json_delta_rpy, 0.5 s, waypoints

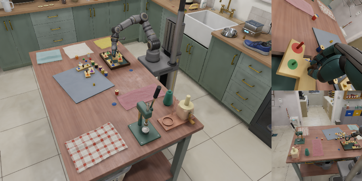R 446 -41 106, 0 1 -100, 66 75 0, 7, tips 13 30 104, 20 50 105, 6 50 104. Base. Camera 1108 1440 1084, -39 -65 -65, -87 49 4

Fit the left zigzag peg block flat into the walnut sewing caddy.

{"arm": {"position": {"x": -48.1, "y": -48.6, "z": -24.0}, "rotation": {"roll": 0.3, "pitch": 0.3, "yaw": 15.8}, "grip": 0.00, "thumb": {"thumb_x": 1.0, "thumb_y": 13.0, "thumb_z": -4.9}, "index": {"index_x": -0.6, "index_y": -6.6, "index_z": -1.7}, "middle": {"middle_x": -0.5, "middle_y": -5.5, "middle_z": -1.9}}, "base": {"forward": 0.3, "left": -0.4, "turn_left": 0.0}}
